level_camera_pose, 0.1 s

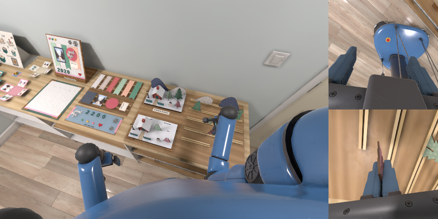R 308 780 339, 0 100 0, -5 0 100, 7. L -285 743 141, 1 100 0, 98 -1 22, 94. Base. Camera 898, 0 84 54, 100 0 0
R577695335500600500495500600007 L429686285501600500598499522094 B500500500

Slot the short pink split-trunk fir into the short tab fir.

R568693334500600500479500598000
